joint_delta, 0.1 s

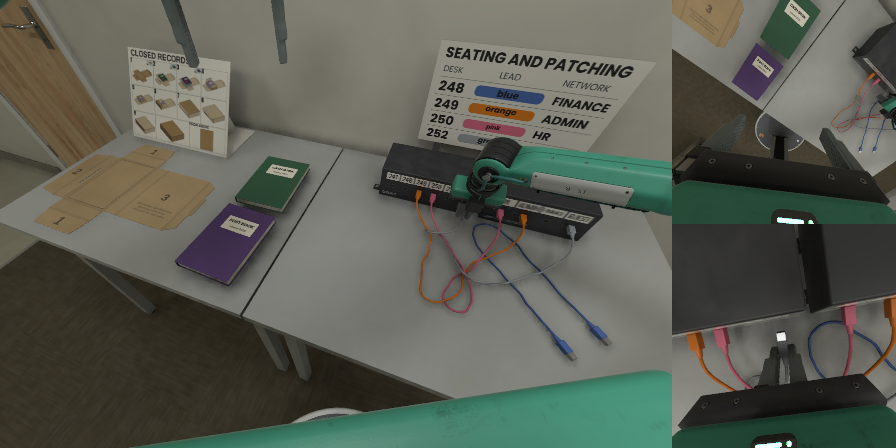R joints 90 64 -106 104 -109 69 -108, 600 -409 52, 23 -12 -97, -46 -89 0, 13. L joints 111 20 -74 81 -72 115 -113, 574 69 453, 0 0 -100, 0 -100 0, 110. Torso joints 547. Base. Camera 133 -11 585, 66 -8 -75, -12 -99 0

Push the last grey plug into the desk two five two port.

R499497500496501499499487 B500500500
